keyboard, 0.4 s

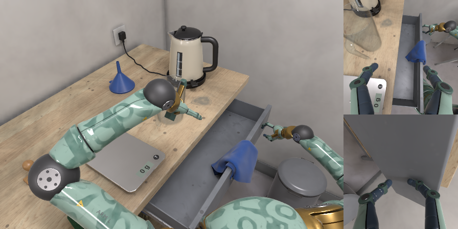R 353 720 714, -44 57 69, -31 -82 49, 22, tips 0 -19 96, 0 15 96. L 26 437 509, 35 76 55, 84 0 -54, 70, tips 0 41 96, 0 -40 97. Camera 783, -2 66 75, 100 3 0

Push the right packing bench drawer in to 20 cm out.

R> a1 r1 w1 z18 thumb 0 -5 0 index 0 11 0
